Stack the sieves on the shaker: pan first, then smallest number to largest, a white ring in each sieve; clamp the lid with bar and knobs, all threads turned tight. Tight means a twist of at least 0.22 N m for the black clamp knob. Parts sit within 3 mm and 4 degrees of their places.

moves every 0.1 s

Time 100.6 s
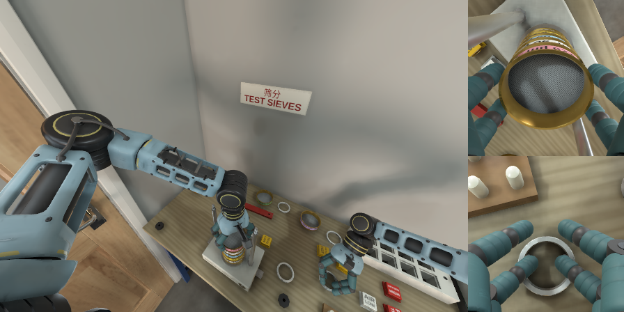C538 R578658288456579457430500572023t518480631i519519631m481517630r481484630e616571250 L499624309500600500409500459071t519543631i519456632m481457632r481544632e429539312

Rm500512501r500493501 Lt500504500i500496500m500496500r500504500
Rm500511502r500492502 Lt500508500i500493500m500493500r500507500
Rm500511502r500490502 Li500493500m500493500r500507500
Rm500512502r500489502 L500500499t500504500i500496500r500504500
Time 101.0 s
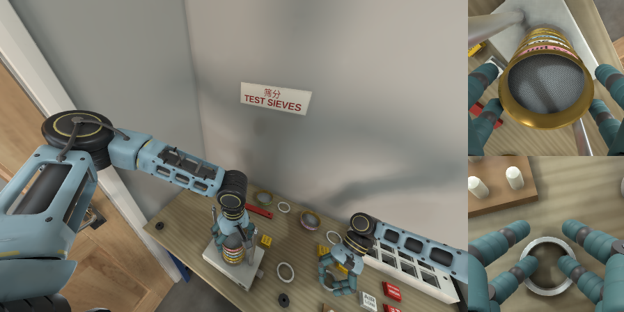C538 R578658288456579457430500572027t518479631i519522631m481519629r481485629e616571250 L499624309500600500409500459084t519551631i519450632m481451632r481550632e429540312

Rr500488503 Lm500498499
R499494499m500513503r500486503 L500495499
R499481499m500513503r500485503e504489497 L499485499
R498464500m500513503r500485503e507482494 L499476499
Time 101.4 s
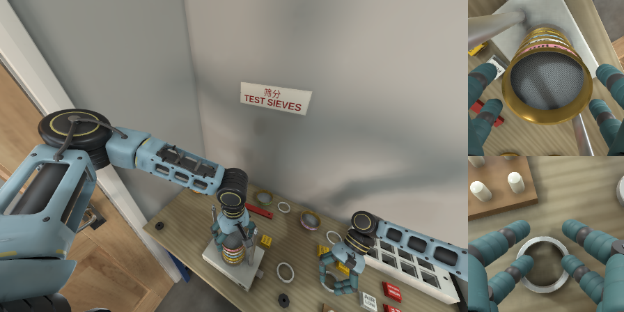C538 R577654287456579457430500572027t518479631i519522631m481526631r481476631e617570249 L499621308500600500409500459085t519551631i519450632m481450631r481551632e428539311

R496451499500499500500m500508502r500490502e508479493 L499472499
R490444501500497500500m500496500r500503500e506478495 L499478499
R482441503500496500500m500492499r500507499 L499487499
R480452504m500492499
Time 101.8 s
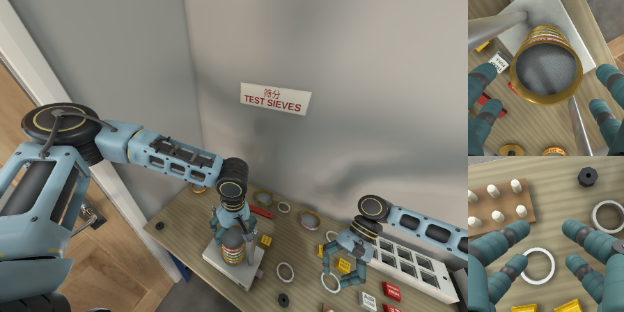C538 R574635289458580456428500569027t518479631i519522631m481525632r481475632e620562246 L499615309500600500409500459085t519551631i519450632m481450631r481551632e426536310

R486471502499498500500m500495499 L499499500
hold
hold
hold
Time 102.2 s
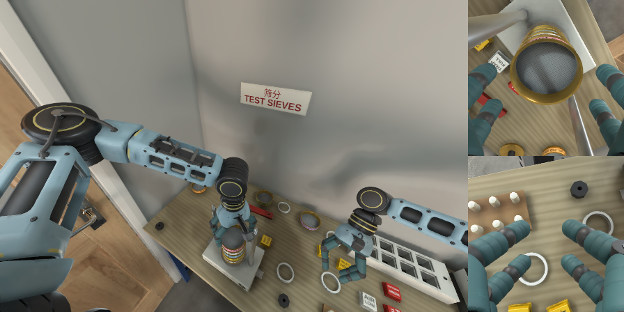C538 R571630289459579455427501568027t518479631i519522631m481522631r481477631e620560246 L499615309500600500409500459085t519551631i519450632m481450631r481551632e426535310

hold
hold
R506510498500501501500t500505500i500495500m500495500r500506500 L499487499
R514522495 L499473499
R518534494500502500500t500505500i500495500m500495500r500506500 L499459499
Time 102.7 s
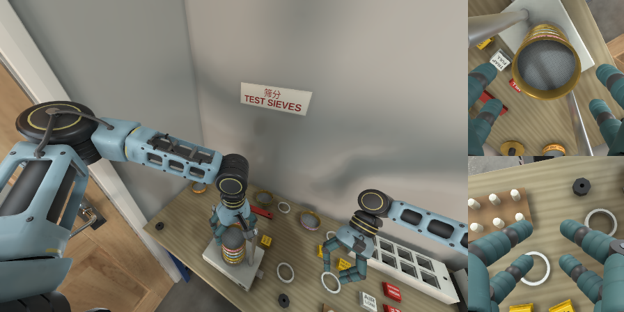C538 R574634288457579455428500569021t518482631i519519631m481519631r481481631e620561246 L499611308500600500409500458085t519551631i519450632m481450631r481551632e426534309

R516540494500503500500t500505500i500495500m500495500r500506500 L499452499e494481490
R510538496i500495500m500495500r500505500e496513505 L497446502
R505532497500502500500t500503499i500496499m500495499r500505499e495511507 L492445507
R501520498t500506497i500490496m500490496r500510496 L482452518
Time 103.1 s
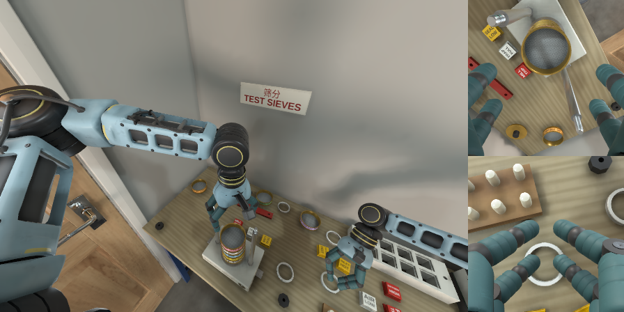C538 R578647287456578456430500571011t518487631i519514631m481514631r481487631e619566247 L498592310500600500409500459085t519551631i519450632m481450631r481551632e422527306

Rt500501500i500499500m500499500r500501500 L471464529
L463478538
Rm500503502 L459489542
L458495543501500501500
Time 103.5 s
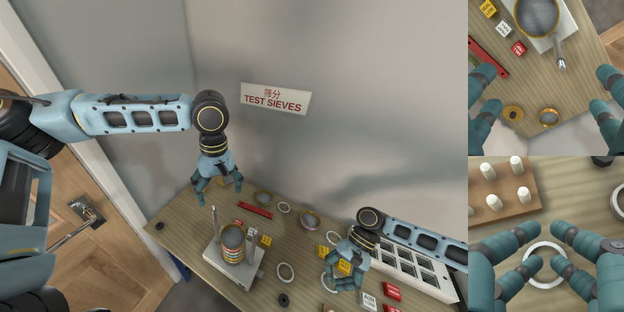C538 R578650287456578456430500571008t518488631i519512631m481512631r481489631e619567247 L487582322501600499409500459085t519551631i519450632m481450631r481551632e413529302

L459497542
Rr500499500 L462497539e486507494
L466498534e490505495
L472498528e493503496
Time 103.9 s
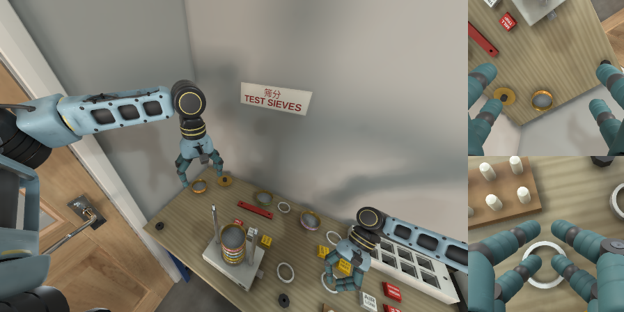C538 R578649287456578456430500571008t518488631i519512631m481513631r481488631e619567247 L474581336500600500409500459085t519551631i519450632m481450631r481551632e406532299

L477499522
L486499514
L493500506
hold
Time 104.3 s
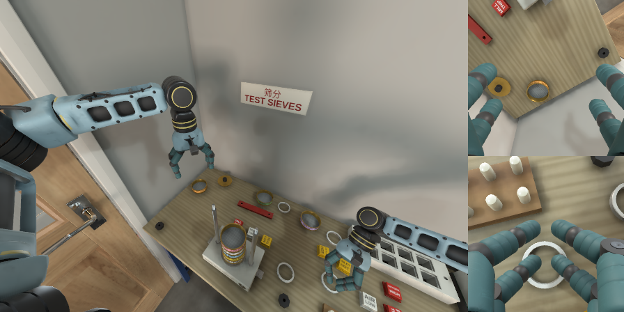C538 R578649287456578456430500571008t518488631i519512631m481513631r481488631e619567247 L468581342500600500409500459085t519551631i519450632m481450631r481551632e405533299

hold
hold
hold
R501507499501500499500
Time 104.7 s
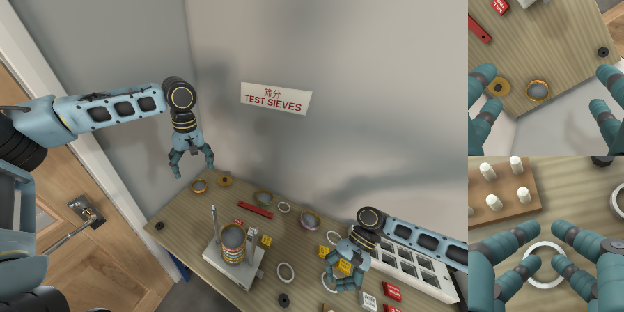C538 R578649287456578456430500571008t518488631i519512631m481513631r481488631e619567247 L468581342500600500409500459085t519551631i519450632m481450631r481551632e405533299

R501515499
R501519499
R501518499
R500515499
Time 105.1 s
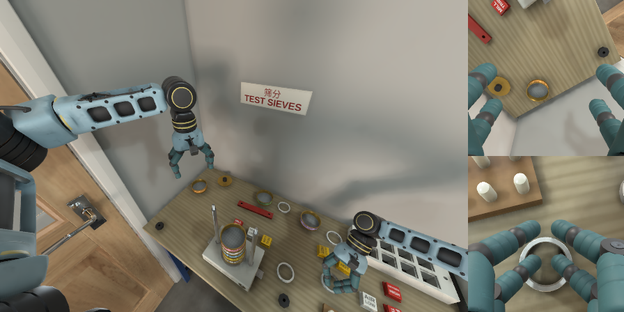C538 R579656287456579457430500571008t518488631i519512631m481513631r481488631e617569248 L468581342500600500409500459085t519551631i519450632m481450631r481551632e405533299

R500511499
R500506499
R500503499
hold
hold
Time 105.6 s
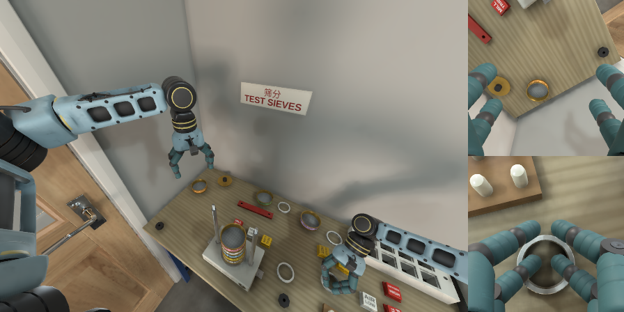C538 R579658287456579457430500571008t518488631i519512631m481512631r481488631e617571249 L468581342500600500409500459085t519551631i519450632m481450631r481551632e405533299

Rt500490500i500509500m500511500r500490500
Rm500512500r500488500
Ri500508500m500513500r500487500 L500499499
Rm500512500r500488500
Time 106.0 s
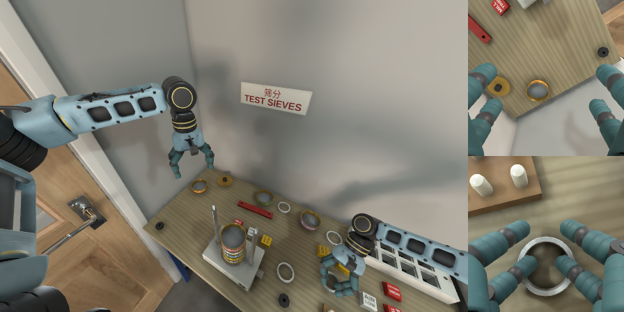C538 R579658287456579457430500571026t518478631i519520631m481517629r481483629e617571249 L468581342500600500409500459085t519551631i519450632m481450631r481551632e405533299

Rm500512501r500488501
Rm500513502r500488502
R500493499m500513502r500487502
R500480499m500514503r500487503
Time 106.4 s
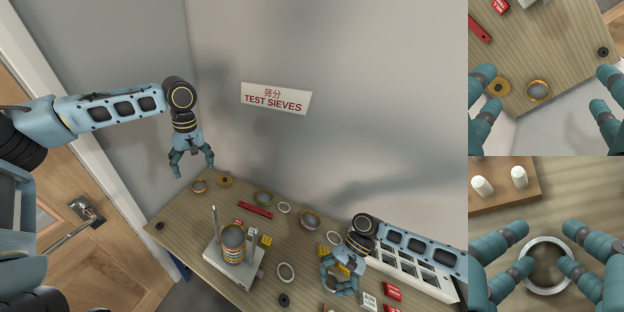C538 R579657287457579457430500571028t518478631i519521631m481518629r481482629e617571249 L468581342500600500409500459085t519551631i519450632m481450631r481551632e405533299

R498464499m500514503r500486503e507483494
R495451499500499500500m500515503e508476493
R489444501500498500500m500516504r500485504
R481441503500496500500r500484504
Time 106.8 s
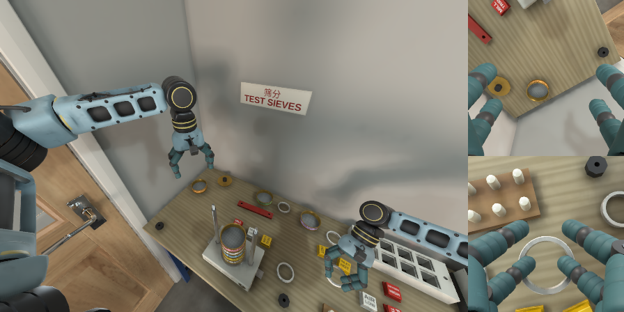C538 R576640287457580457429500570028t518478631i519522631m481519629r481482629e620563245 L468581342500600500409500459085t519551631i519450632m481450631r481551632e405533299

R480452504m500517504r500483504
R487471502r500482504
Rm500518503r500481503
Rm500519503r500480503
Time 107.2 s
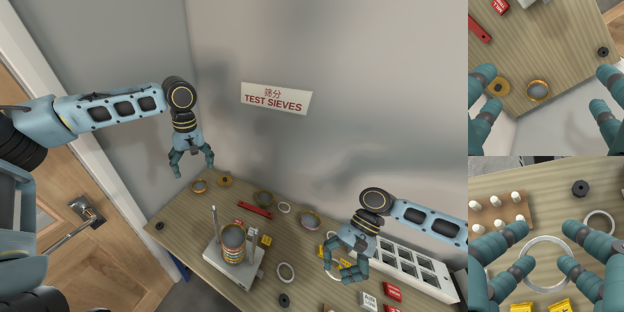C538 R572630288458579456427500569028t518478631i519522631m481518630r481482630e621559245 L468581342500600500409500459085t519551631i519450632m481450631r481551632e405533299

Rm500520503
R499500499m500521503r500479503
Rr500478503
Rm500522503r500477503
Rm500523503
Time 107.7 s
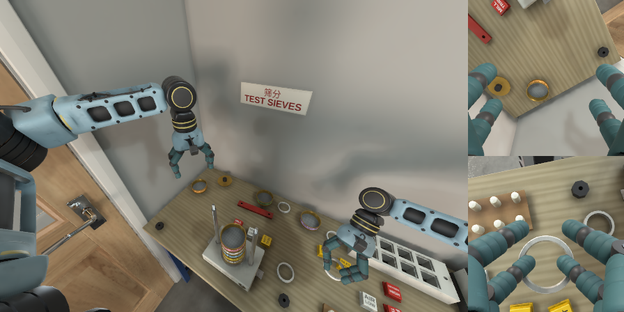C538 R572630288458579456427500569028t518478631i519522631m481518630r481482630e620559245 L468581342500600500409500459085t519551631i519450632m481450631r481551632e405533299

Rm500524503r500476502
Rm500525503r500475502
hold
Rm500526503r500474502
Rm500527502r500473502
R498498499r500472502
R492490501500499500500m500528502
R483479503500498500500m500529502r500471502
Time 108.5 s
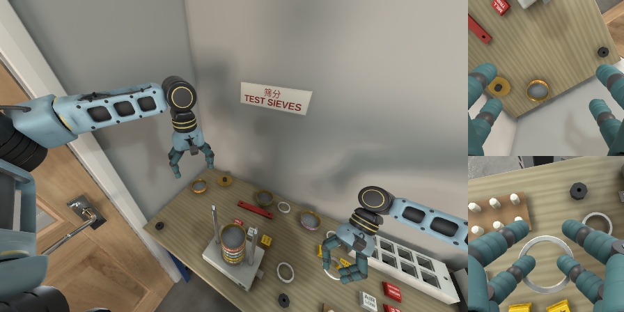C538 R570628289458579455427500568028t518478631i519522631m481518631r481482630e620559246 L468581342500600500409500459085t519551631i519450632m481450631r481551632e405533299

R474467505500497500500m500530502r500470502
R468459506500497500500e492485516 Le501500501
R465454507500496500500m500531502r500469502e490482518
R463452507499496500500m500532501r500468501e486482523
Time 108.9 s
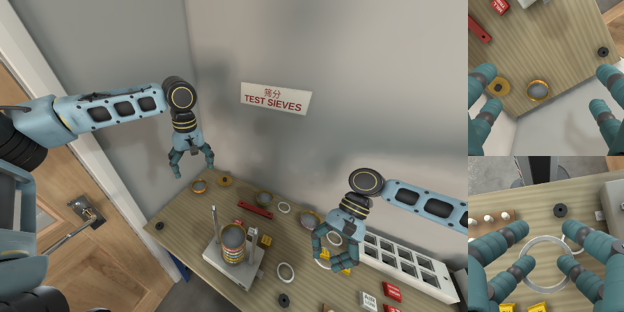C538 R559614291461580454424500565028t518478631i519522631m481518631r481482630e618554250 L468581342500600500409500459085t519551631i519450632m481450631r481551632e405533299

R462451508499496501500r500467501e484484524
R461451508499495501500m500533501e482482524
R459453509500495501500m500534501r500466501
R456456509500495501500m500535501r500465501
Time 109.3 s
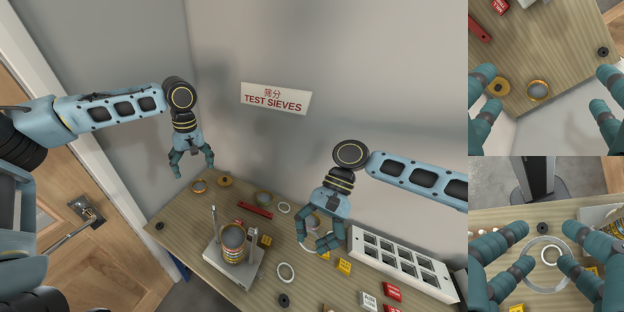C538 R545596295464579451420501560028t518478631i519522631m481518630r481482630e612548259 L468581342500600500409500459085t519551631i519450632m481450631r481551632e405533299

R452461510500496501500m500536501
R448467510500496501500r500464501e464486532
R444475511500496501500m500537500r500463500e459488532
R441482512500496501500m500538500e453490532
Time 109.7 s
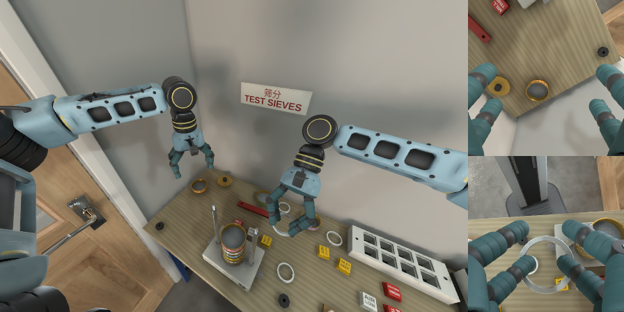C538 R526585299466579449417501556028t518478631i519522631m481518630r481482630e600542270 L468581342500600500409500459085t519551631i519450632m481450631r481551632e405533299

R439490513500496501500r500462500e449495530
R439497513500496500500m500539500r500461500
R443510512501497501500m500540500r500460500
R449523510501498501500
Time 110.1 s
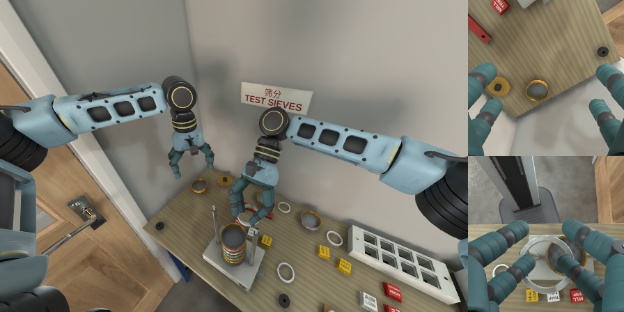C538 R505585304469579446414501551028t518478631i519522631m481518630r481482630e581541280 L468581342500600500409500459085t519551631i519450632m481450631r481551632e406533298

R465539507m500541499r500459499e467519513
R480550504m500542499r500458499e479523509
R494554501m500543499r500457499e492525505
R500552499e497525503
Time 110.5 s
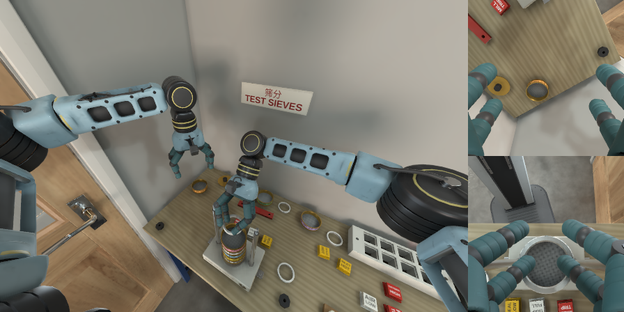C538 R498602305469578446414501551028t518478631i519522631m481518630r481482630e572549284 L468581342500600500409500459085t519551631i519450632m481450631r481551632e406533298

R502546499m500544498r500456498e496522503
R501539499501500500500m500545498r500455498
R501532499
R501525498m500546498r500454498
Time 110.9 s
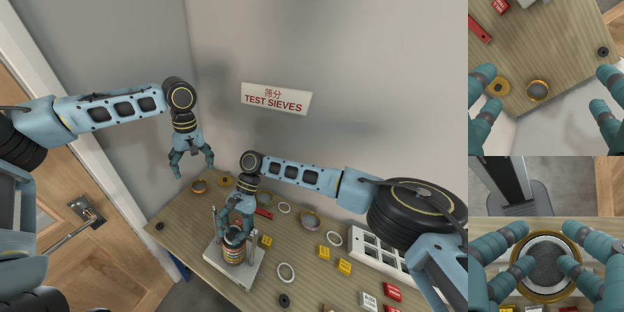C538 R498616306469578446414500551028t518478631i519522631m481518630r481482630e570557284 L468581342500600500409500459085t519551631i519450632m481450631r481551632e405533298

R501515498m500547498
Rr500453497
R501501499
Rm500547497
hold
Rm500548497
hold
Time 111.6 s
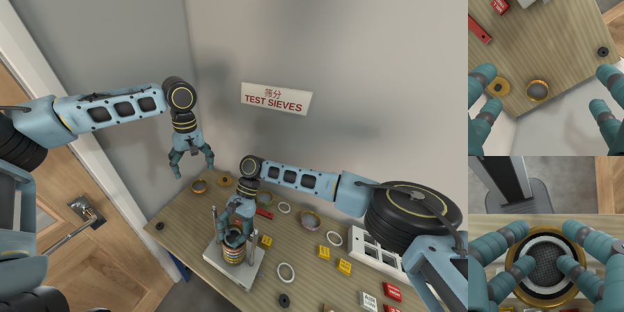C538 R498619305469579447414500551028t518478631i519522631m481518630r481482630e570559284 L468581342500600500409500459085t519551631i519450632m481450631r481551632e405533298

R502499498
R503499498
hold
hold
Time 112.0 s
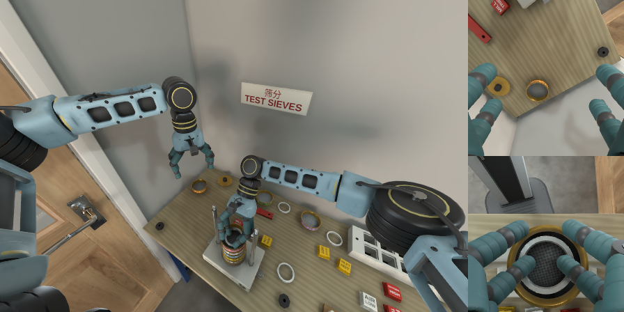C538 R498619305469579447414500551028t518478631i519522631m481518630r481482630e571559284 L468581342500600500409500459085t519551631i519450632m481450631r481551632e405533298

hold
R500502499
R500504499
R500506499
R501507499
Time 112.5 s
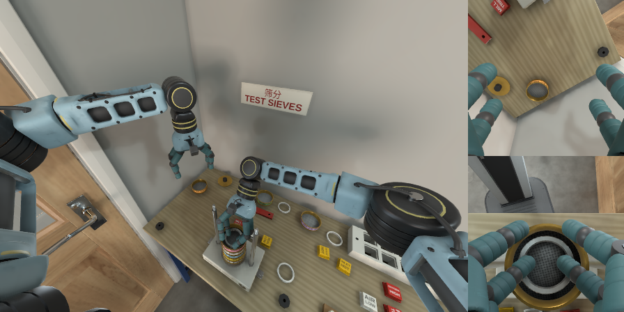C538 R498621306469579447414500551028t518478631i519522631m481518630r481482630e570559284 L468581342500600500409500459085t519551631i519450632m481450631r481551632e405533298

R501505499
hold
hold
Rt500505500i500495500m500520504r500479504
Rm500503502r500496502
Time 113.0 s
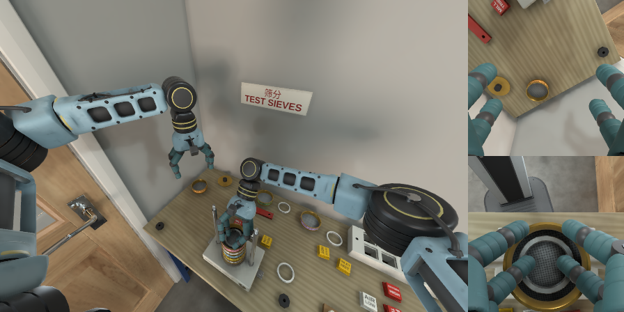C538 R498622306469579447414500551026t518479631i519521631m481518630r481482630e570560284 L468581342500600500409500459085t519551631i519450632m481450631r481551632e405533299

Rt500505500i500495500m500499501r500501501
Rt500504500i500496500m500497501r500503501
Rt500502499i500497499m500498499r500503499
Rt500505498i500492497m500492497r500508497
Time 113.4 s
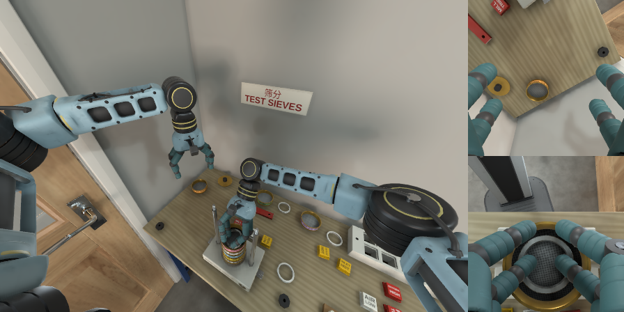C538 R498622306469579447414500551015t518485631i519515631m481516631r481483631e570560284 L468581342500600500409500459085t519551631i519450632m481450631r481551632e405533298

R501498498t500509497i500486495m500486495r500514495
R501489498t500510497i500485494m500485494r500515494
R501478499t500498501i500502501m500502501r500498501
R501467499t500494503i500509504m500508504r500493504e502483501
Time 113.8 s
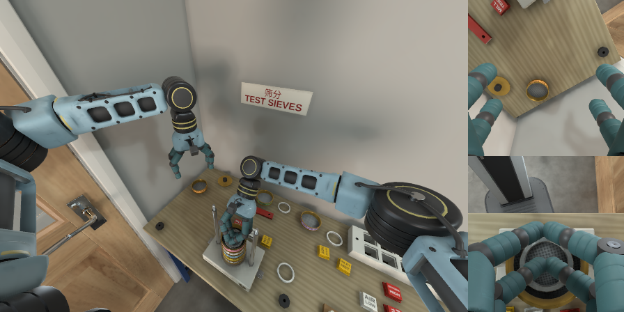C538 R498618306469579447414500551000t518491629i519505627m481506628r481493628e571559284 L468581342500600500409500459085t519551631i519450632m481450631r481551632e405533298

R501460498e500478501
R500453498m500505502r500496502
R500449499
R501449498
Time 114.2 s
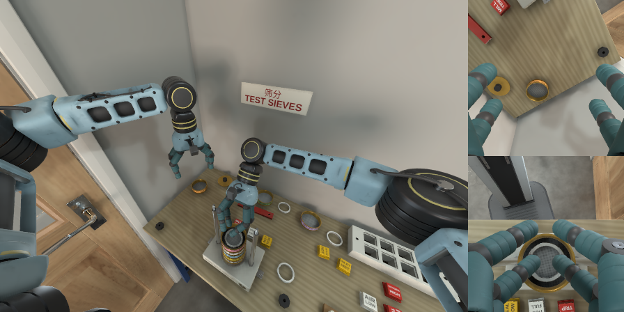C538 R498603306469579447414500551012t518486631i519514631m481514631r481487631e572550284 L468581342500600500409500459085t519551631i519450632m481450631r481551632e405533298

R501454498
R501461498e497482498
R501469499
R501481499
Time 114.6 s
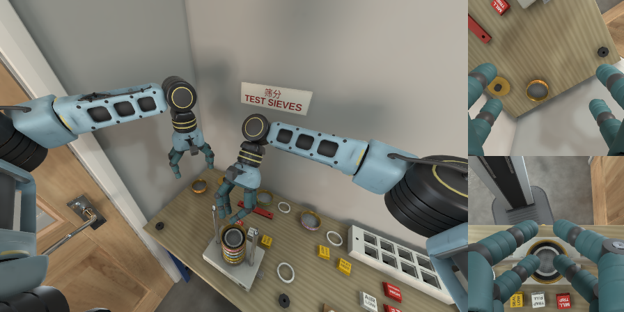C538 R498588306469579447414500551012t518486631i519514631m481514631r481486631e572543283 L468581342500600500409500459085t519551631i519450632m481450631r481551632e405533298

hold
hold
R501499498
hold
L501498500
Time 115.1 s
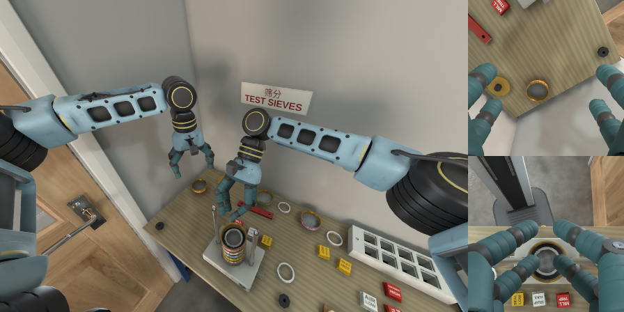C538 R498586306469579447414500551012t518486631i519514631m481514631r481486631e572543283 L468581342500600500409500459085t519551631i519450632m481450631r481551632e405533298

L502493509
L504486520
L505480532
L506475539
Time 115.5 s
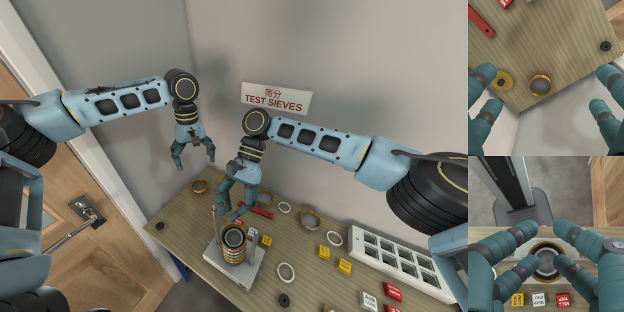C538 R498586306469579447414500551012t518486631i519514631m481514631r481486631e572543283 L469577349500600500409500459085t519551631i519450632m481450631r481551632e410531301

L506474540
L506476537e536491513
L505479531e534492510
L504483525e530494508
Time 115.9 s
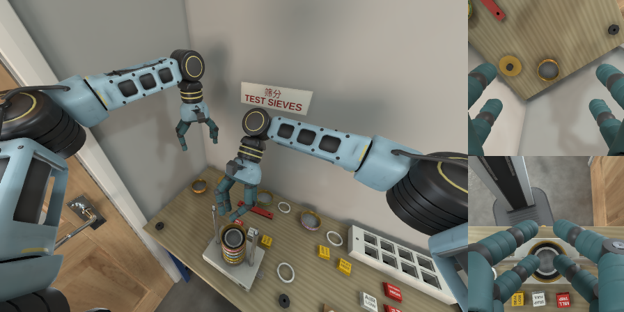C538 R498585306469579447414500551012t518486631i519514631m481514631r481486631e572542282 L470569362500600499409500459085t519551631i519450632m481450631r481551632e422528305

L502489514
L501494506
hold
hold
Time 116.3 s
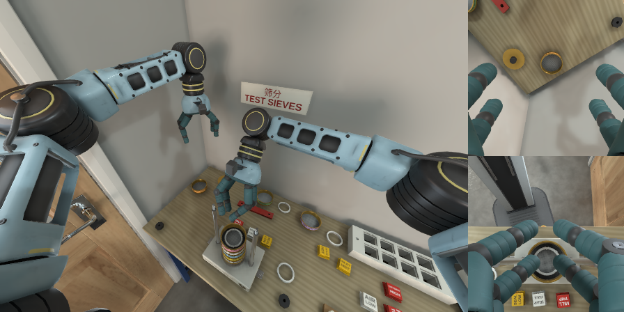C538 R498585305469579447414500551012t518486631i519514631m481514631r481486631e572542282 L471566367500600500409500459085t519551631i519450632m481450631r481551632e426527306

hold
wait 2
L502500498
L503499498
hold
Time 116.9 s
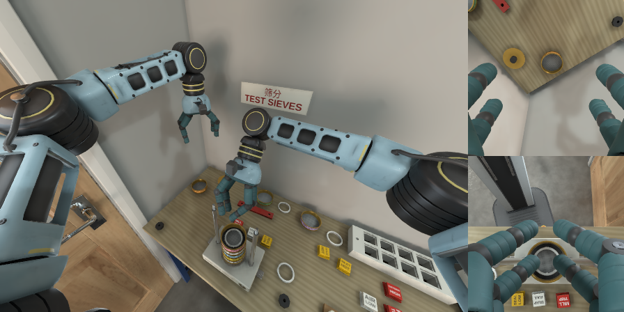C538 R498585306469579447414500551012t518486631i519514631m481514631r481486631e572542283 L471566367500600500409500459085t519551631i519450632m481450631r481551632e426527306

hold
hold
hold
B503502505
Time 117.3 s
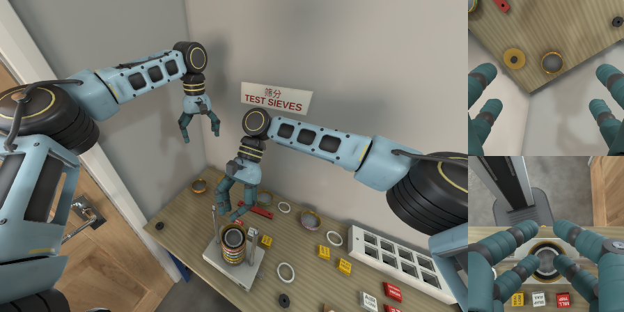C538 R498585306469579447414500551012t518486631i519514631m481514631r481486631e572542282 L471566367500600500409500459085t519551631i519450632m481450631r481551632e427527307

B512506519
B523511536
B528514545
B526514541
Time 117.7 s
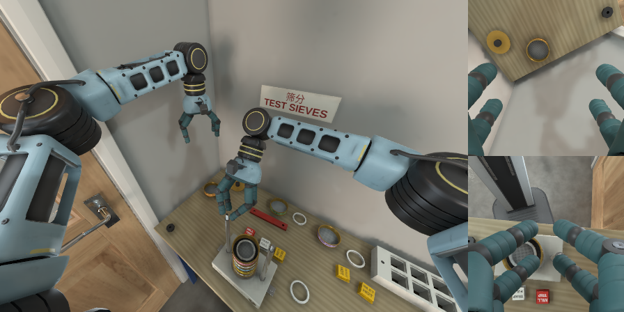C538 R498586306469579447414500551012t518486631i519514631m481514631r481486631e572543280 L471566367500600500409500459085t519551631i519450632m481450631r481551632e429527306

B518509527
L500496492
hold
hold
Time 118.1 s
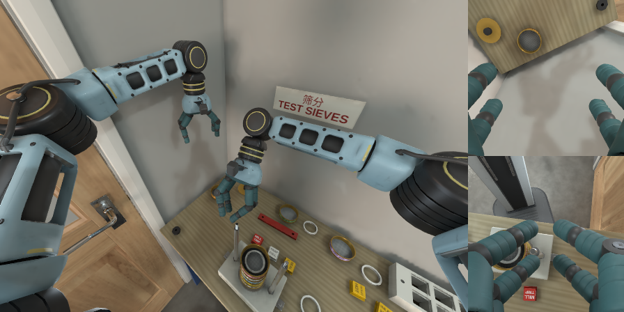C538 R498585305469579447414500551012t518486631i519514631m481514631r481486631e573542282 L472565366500600501409500459085t519551631i519450632m481450631r481551632e426527306

hold
hold
hold
hold
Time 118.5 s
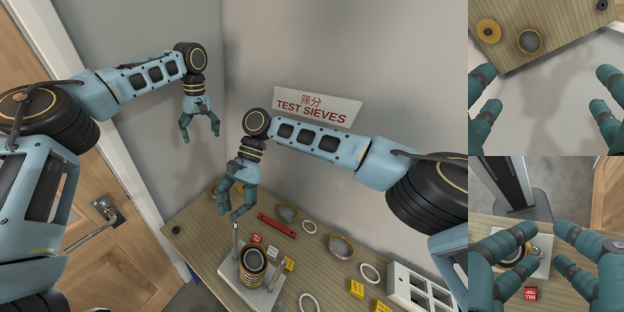C538 R498586306469579446414501551012t518486631i519514631m481514631r481486631e572543282 L471566367500600500409500459085t519551631i519450632m481450631r481551632e427527306

hold
hold
hold
hold
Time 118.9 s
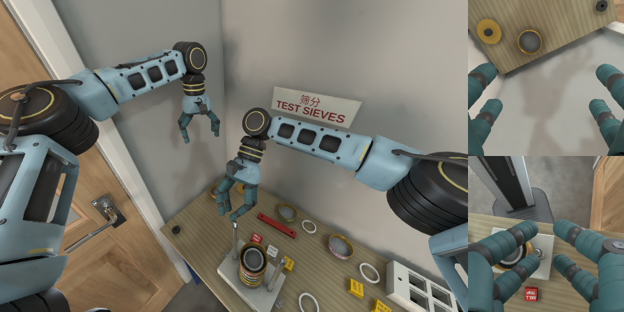C538 R498585306469579447414500551012t518486631i519514631m481514631r481486631e572542283 L471566367500600500409500459085t519551631i519450632m481450631r481551632e426527307

hold
R500499499
Re499503500 L501503497e502504501
Re498505500 L501507497e502509501
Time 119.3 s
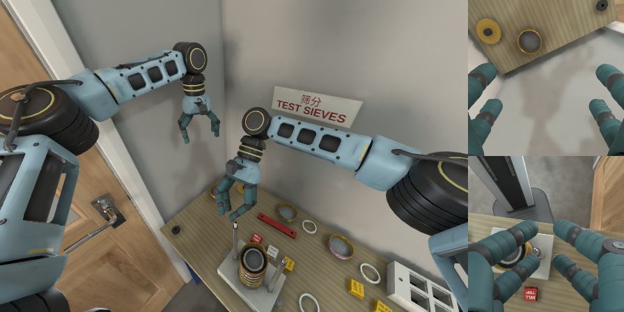C538 R498585305469579447414500551012t518486631i519514631m481514631r481486631e572542282 L471566367500600500409500459085t519551631i519450632m481450631r481551632e426527306

Re498509499 L501513498e503515501
R501499499e497511499 L501517499e503519501
R501499499e496513499 L501520499e503522501
Re496513498 L501520498e503523501
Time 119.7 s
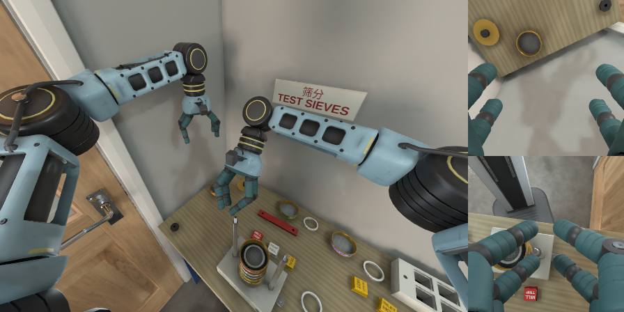C538 R498578306469579447414500551012t518486631i519514631m481514631r481486631e571539282 L471566367500600500409500459085t519551631i519450632m481450631r481551632e426526306

R501499498e496513498 L500519498e502522501
Re496512499 L500517498e502520501
R501500498e496510499 L501514498e502516501
Re496508500 L501511498e503512501
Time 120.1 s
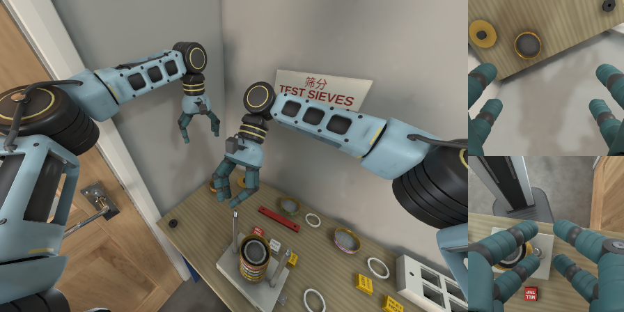C538 R498572306469579447414500551012t518486631i519514631m481514631r481486631e570536281 L471566367500600500409500459085t519551631i519450632m481450631r481551632e426527307

hold
hold
hold
hold
R510497505502501499500t500495500i500506500m500505500r500494500 L503513502t500501500i500499499m500499500
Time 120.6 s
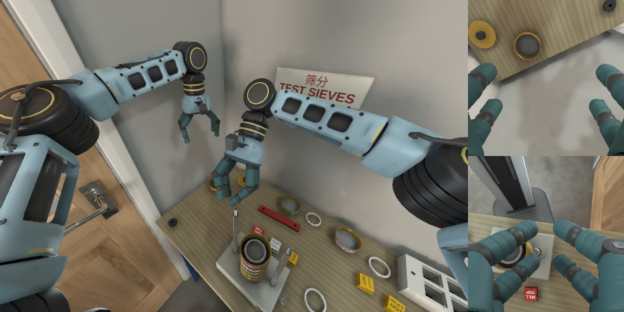C538 R498571306469579447414500551012t518486631i519514631m481514631r481486631e570536281 L471566367500600500409500459085t519551631i519450632m481450631r481551632e426527307

R521493513503502498500t500483500i500518500m500517500r500482500 L505528506
R534494522505504497500t500472500i500529500m500528500r500471500 L507543510500501500500
R542497528507505496500t500468500i500532500m500532500r500468500 L508552512
R547504531508506495500e513496496 L509558513500502500500e510523511
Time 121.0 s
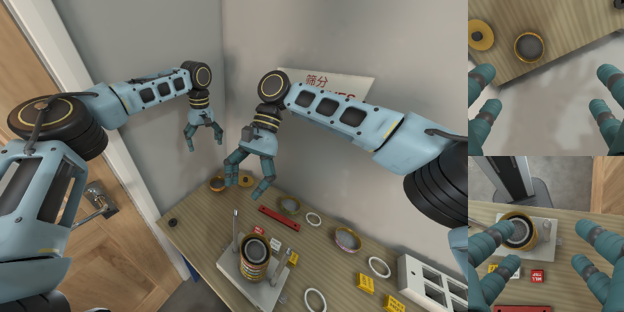C538 R508569313469582452416500554062t518460632i519538632m481537632r481462632e573535280 L473579370500600500409500459087t519552631i519449631m481449631r481551632e428533309

R548510532509506494500m500514499 L510561514e515524511
R548518532509506493500 L510562514501502500500
R546525531510507492500 L510563514
R543532529510507492500 L509563515501502500500
